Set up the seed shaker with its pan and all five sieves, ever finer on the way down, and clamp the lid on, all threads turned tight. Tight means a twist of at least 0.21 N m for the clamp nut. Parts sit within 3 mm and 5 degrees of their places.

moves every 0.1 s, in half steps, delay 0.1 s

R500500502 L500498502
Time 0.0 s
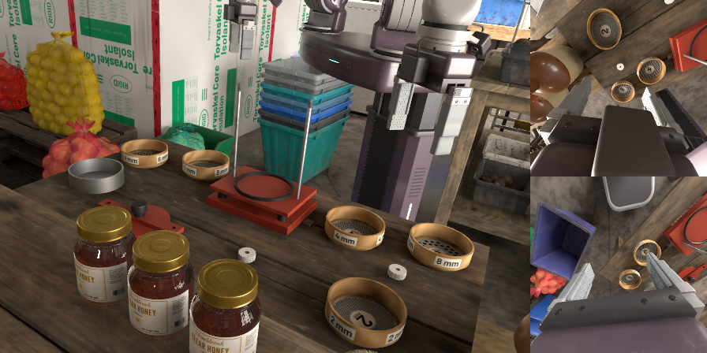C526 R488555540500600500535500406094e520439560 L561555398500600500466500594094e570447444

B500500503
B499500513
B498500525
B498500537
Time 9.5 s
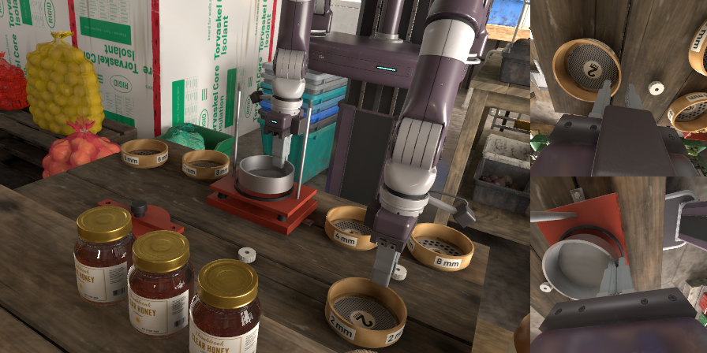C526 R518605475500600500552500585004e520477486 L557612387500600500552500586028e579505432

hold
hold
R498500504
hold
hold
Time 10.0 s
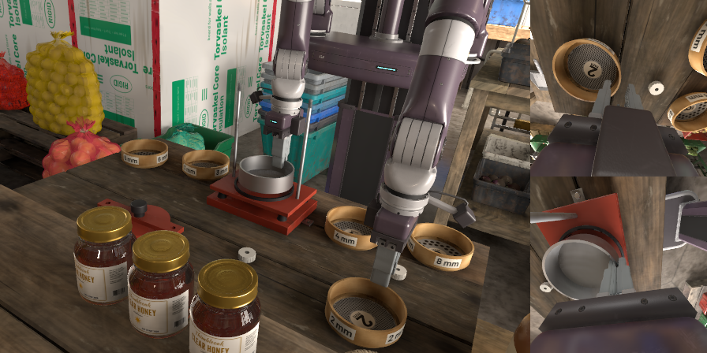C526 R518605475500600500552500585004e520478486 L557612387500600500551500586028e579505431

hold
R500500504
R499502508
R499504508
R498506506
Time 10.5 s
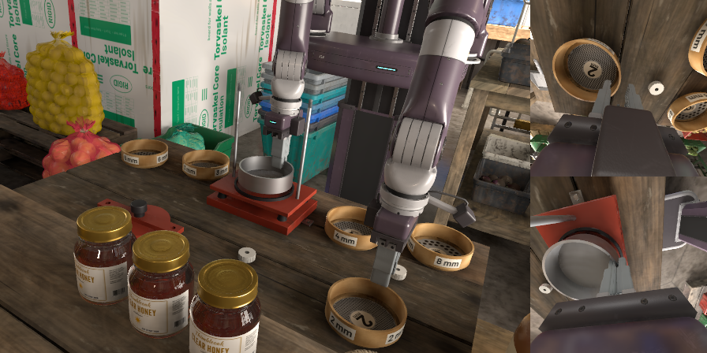C526 R518606476500600500552500585004e519478486 L557612387500600500551500586028e579505432

R498508502
R500508500498500502500
R500508502
R500508502
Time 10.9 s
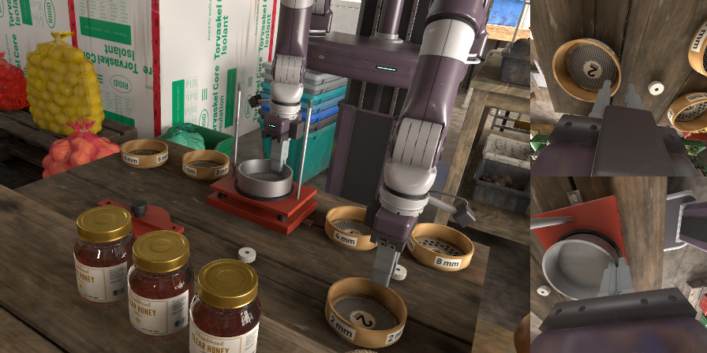C526 R518608476500600500552500585004e519481485 L557612387500600500552500586028e579505432

R500508502
R500508502
R500498502
R502498502500500500500
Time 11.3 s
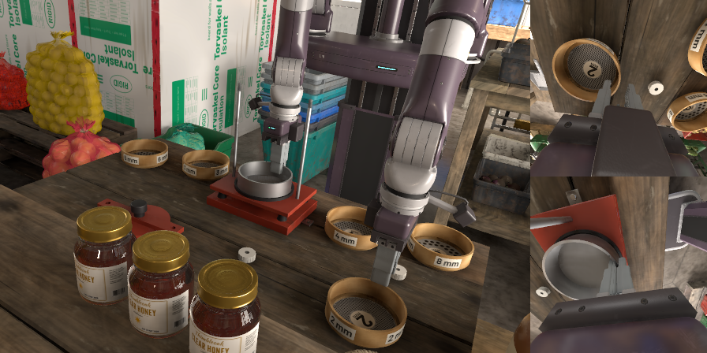C526 R518609476500600500552500585005e519482487 L557612387500600500552500586028e579505432

hold
R500498502
hold
hold
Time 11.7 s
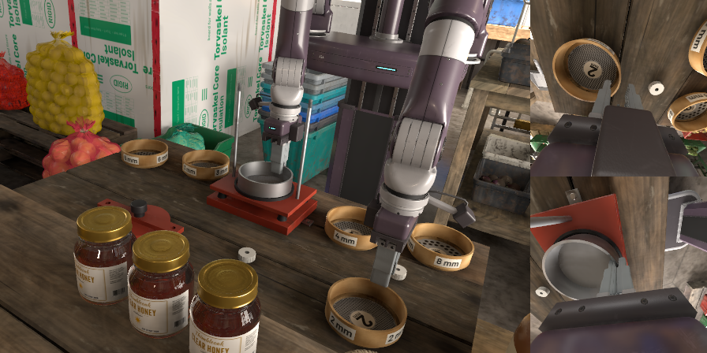C526 R518609476500600500552500585004e519482486 L557612387500600500551500586028e579505432

R500498502500500500524 L498514506
L497530508
Re500502506 L496536506e498518500
L498530504
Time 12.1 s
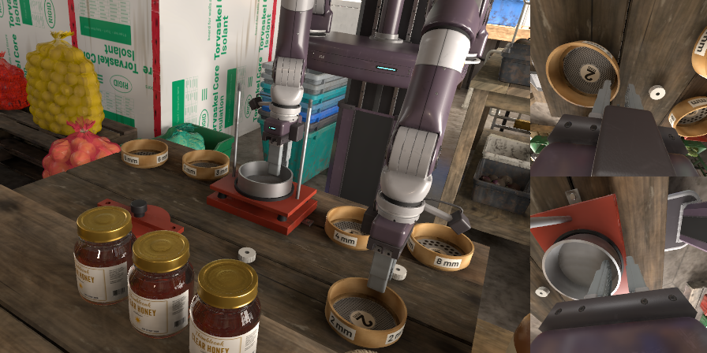C526 R518609476500600500552500585028e519482487 L557617388500600500552500586028e578509431

Re500500500 L500520504e502528504
L500506500498500500472
hold
L500498502500500500500
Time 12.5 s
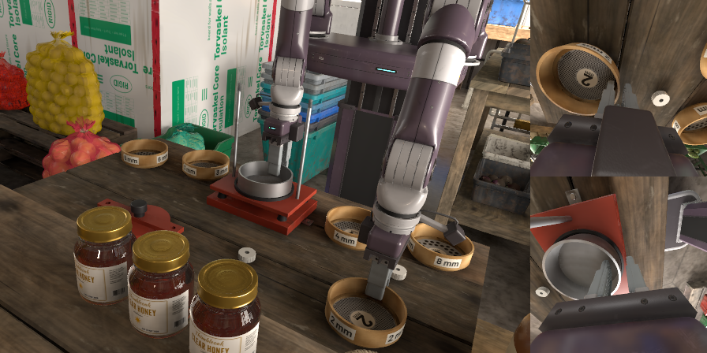C526 R518609476500600500552500585028e519482487 L557620388500600500552500586004e578512431

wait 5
L500498504
hold
hold
R502476502 L495476512
R500454506 L487450523
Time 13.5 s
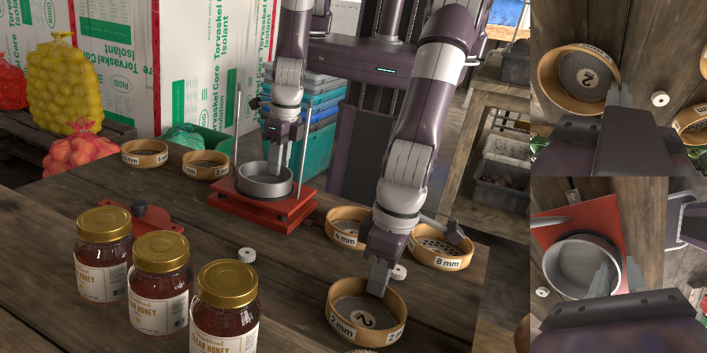C526 R518607476500600500552500585028e520480488 L556619389500600500551500586004e578510432

R493454522 L473428542
R480466539 L460418563
R462484563 L450414569
R443500584 L444414572
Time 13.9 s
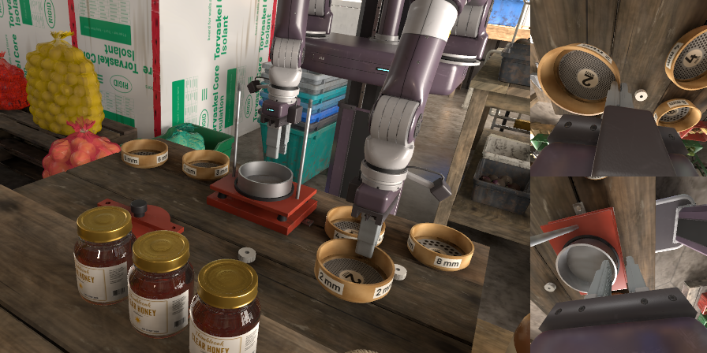C526 R514600484500600500552500585028e516472494 L548602401500600499551500586004e572491439

R432514589 L439420572
R423522583 L434424570
R417528578 L431428573
R417530576 L429434575
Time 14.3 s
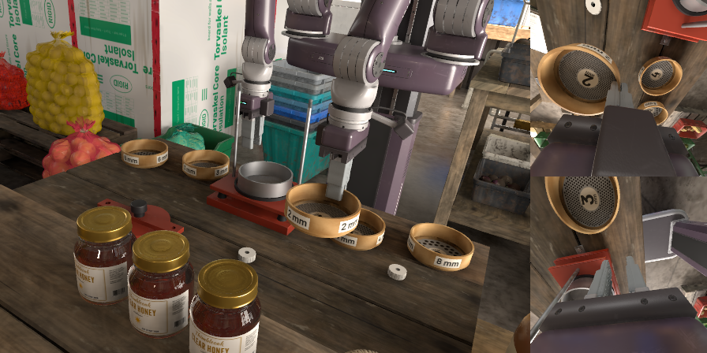C526 R497604502501600499552500585028e497476504 L534585416500600500551500586004e566477451

R422532569 L427440579
R433532556 L429448585
R452530539 L436458592
R469526524 L446472602
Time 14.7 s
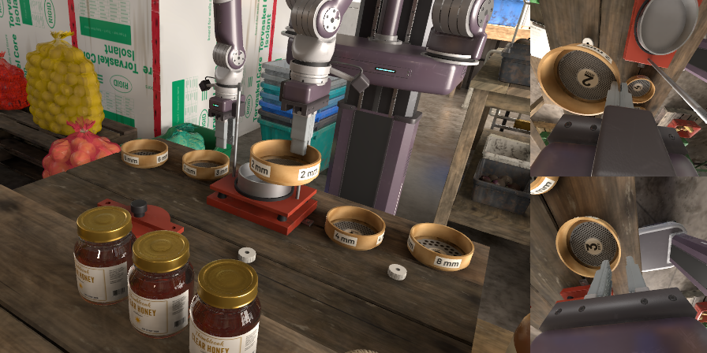C526 R482612515501600499552500585028e482483516 L518574435501600500551500586004e560469464

R487514511 L463492609
L481510615
L499532612
L513548605
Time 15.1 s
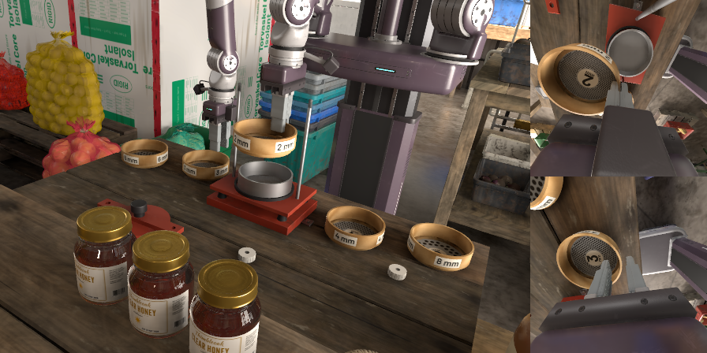C526 R480614516500600500552500585028e480485517 L513575456500600500551500586004e556467474

L518562589
L518568567
L515560539
L509546519
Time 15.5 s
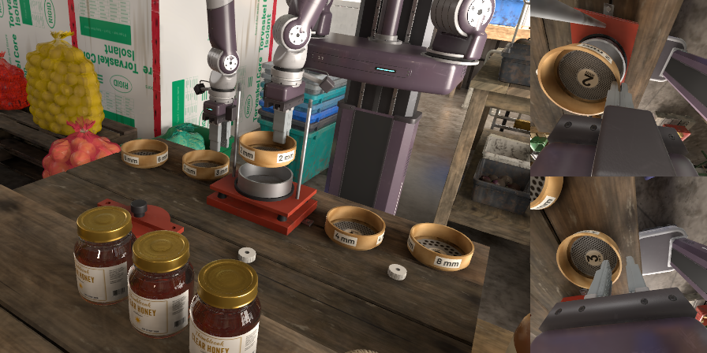C526 R480614516500600500552500585028e480485516 L516591474501600500552499586004e550473483

L505524508
hold
hold
hold
hold
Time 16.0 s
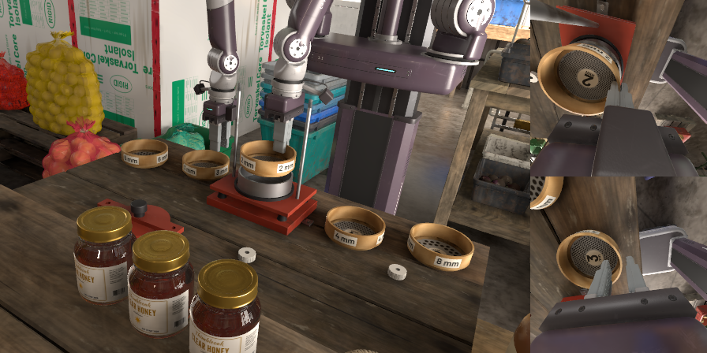C526 R480614516500600500552500585028e480485516 L517594475500600501551499586004e549476484

hold
R502498498
L504498500
hold
hold
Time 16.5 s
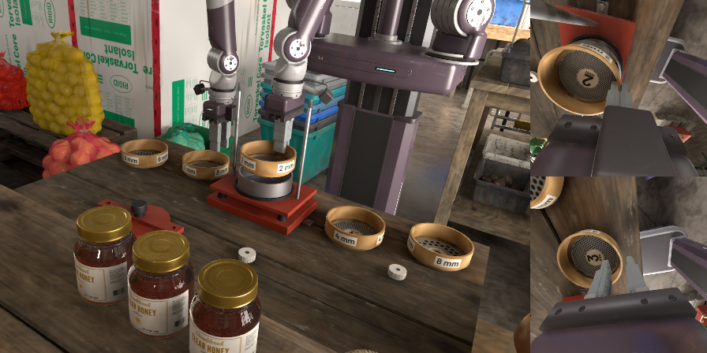C526 R480614516500600500552500585028e480485516 L517594475500600501551499586004e549476483

hold
L500500502
L498502504
L500504506
L502506504
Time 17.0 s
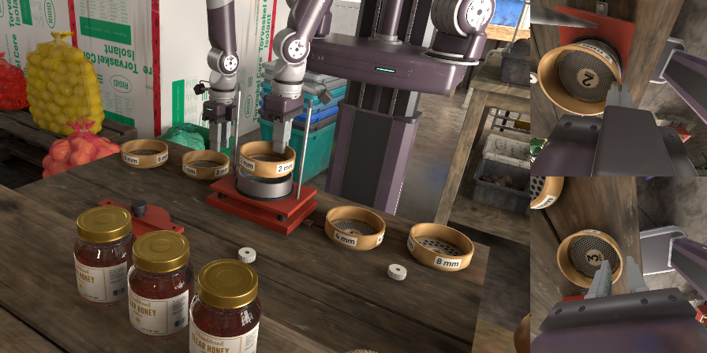C526 R480614516500600500552500585028e480485516 L516595475500600501552499586004e549476484

L502508502
L502508500
L502508500
L502508500
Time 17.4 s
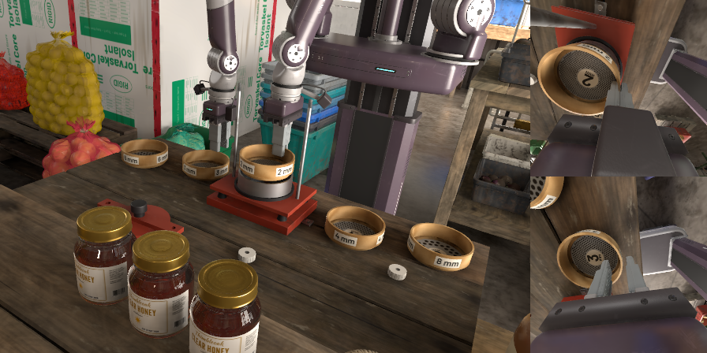C526 R480614516500600500552500585028e480485516 L516597476500600501551499586004e548478484

L502508500
L502508500
L502508500
L502508500
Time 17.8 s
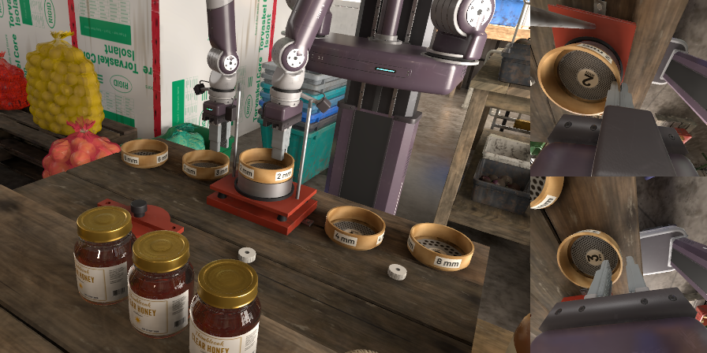C526 R480614516500600500552500585028e480485516 L516600476500600501551499586004e547480483

L504506502
L504504502
hold
L502498500500500500500
hold
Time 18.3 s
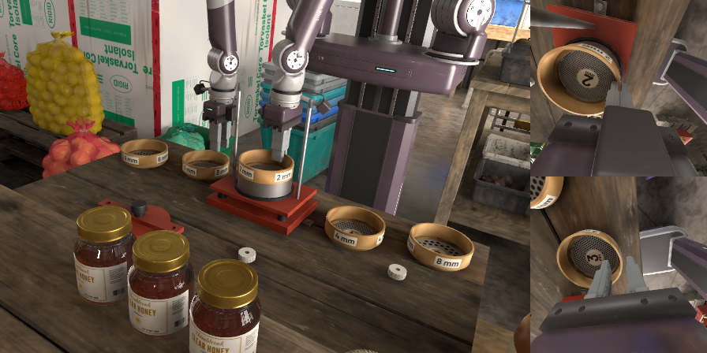C526 R480614516500600500552500585028e480485516 L516600476500600500552500586004e547481484

hold
L504498502
hold
hold
R504514506 L502498502500500500524
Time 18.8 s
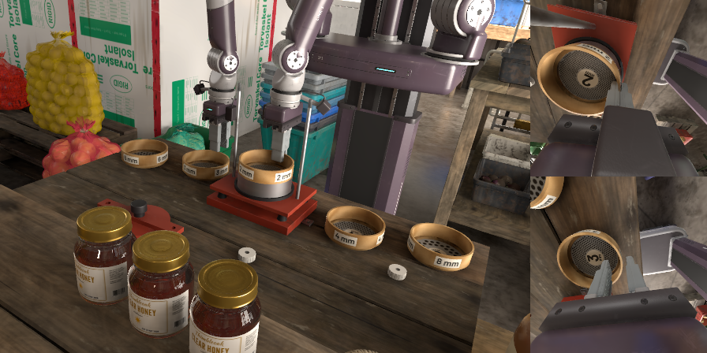C526 R480614516500600500552500585028e480485516 L516600476500600500552500586004e547480484

R505528510
R502532506
R502528502
R502518500
